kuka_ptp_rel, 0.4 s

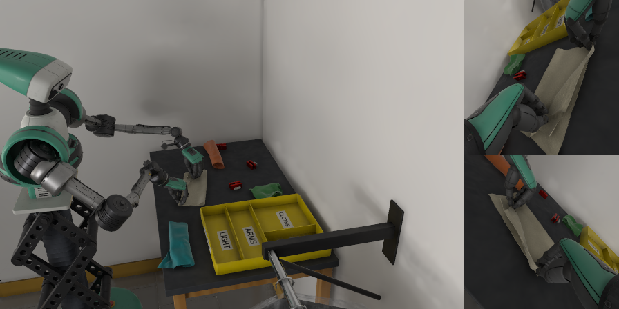R joints 49 19 -79 95 15 -67 63, 460 68 23, 5 3 -100, 96 29 5, 0, tips 13 43 124, 23 50 125, 4 52 126, -13 47 122, -28 49 109. L joints 36 43 -37 74 77 -56 -43, 548 259 20, 1 -1 -100, -66 75 -2, 0, tips 13 -37 125, 20 -50 125, 3 -51 126, -12 -47 122, -27 -49 109. Torso joints 345. Base. Camera 407 -1528 1069, 16 87 -47, 98 -19 -3

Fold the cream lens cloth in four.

L: PTP_REL {A1 -0.33, A2 0.36, A3 0.17, A4 0.36, A5 0.19, A6 0.03, A7 -0.06}
L: SET_thumb({thumb_x -1.1, thumb_y 17.7, thumb_z 5.1})
L: SET_index({index_x 1.2, index_y -16.1, index_z 5.0})
L: SET_middle({middle_x -0.6, middle_y -12.2, middle_z 2.4})
L: SET_ring({ring_x -1.1, ring_y -11.6, ring_z 0.8})
L: SET_little({little_x -2.0, little_y -10.0, little_z 1.0})
